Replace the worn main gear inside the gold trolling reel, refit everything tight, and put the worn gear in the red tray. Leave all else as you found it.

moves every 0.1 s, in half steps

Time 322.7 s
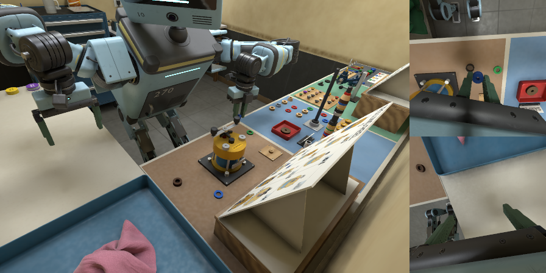C537 R421594367500600500425500434110e356533410 L542618441500600500587500550023e594566498

L473422439500406500500e467442442
L469432432500404498500e461448438
L466436422500402498500e451444433
L464448418500406500500
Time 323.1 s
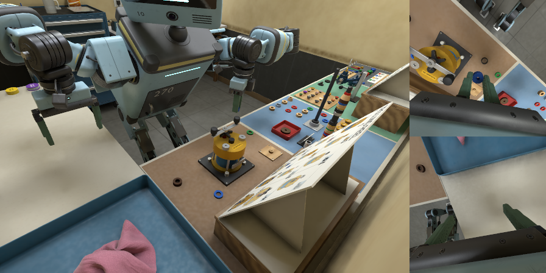C537 R421594367500600500425500434110e357533410 L535602426500600501531499595023e585553484

L462460414500414500500
L460476412500424500500
L464494418498436500500
L475520441498456500500
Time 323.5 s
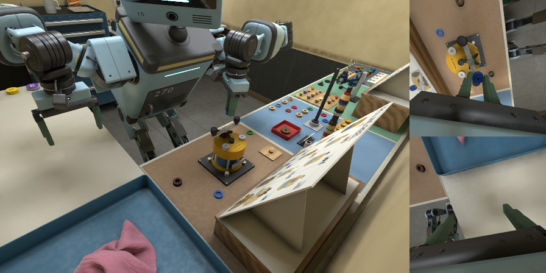C537 R421595367500600500425500434110e357533410 L527596407500600501473499596023e572547470

L488536467498476500500
L495536488498490500500
L500528498
L500514500
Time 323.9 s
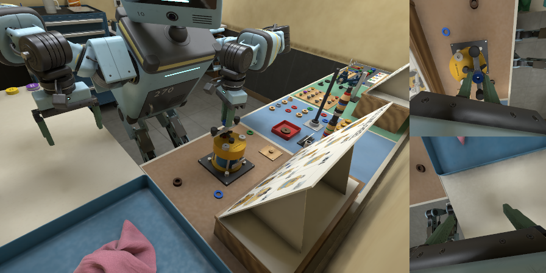C537 R421595367500600500425500434110e356533410 L525603403500600500462500593023e570550466

hold
hold
L500502500
L500504500
L500508500
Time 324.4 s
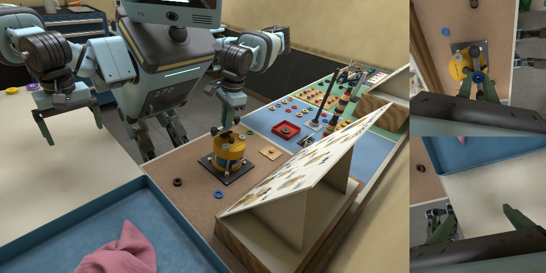C537 R421595367500600500425500434110e356533410 L525604403500600500463500593023e570551466

L500508500
L500508500
L500508500
L500508500500502500500
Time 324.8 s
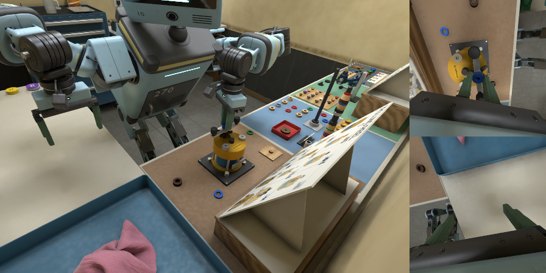C537 R421595367500600500425500434110e356533410 L525606403500600500463500593023e570551466

L500504500500508500500
L500502500502528500500
L500502500502566500500
L500504500500596500500
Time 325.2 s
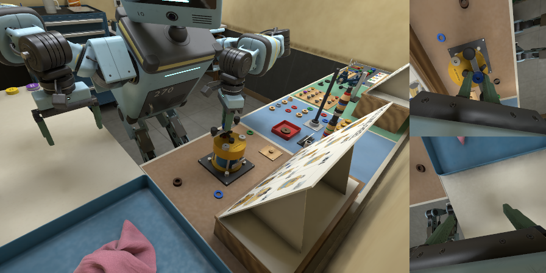C537 R421595367500600500425500434110e356533410 L525606403500600500487500599023e570553465

L500504500500608502500
L500504500500610502500
L498504500500608500500e500510496
L498504500500610500500
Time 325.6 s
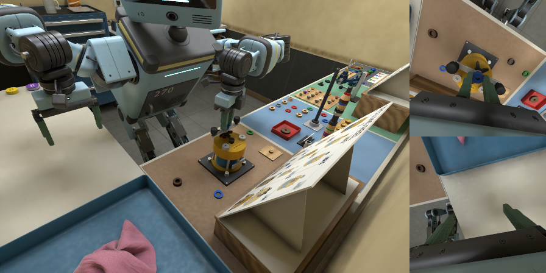C537 R421595367500600500425500434110e356533410 L525606403500600500563500577023e571557464

L498504500500610500500
L498504500500608500500
L498504502500608502500
L498504502502610502500
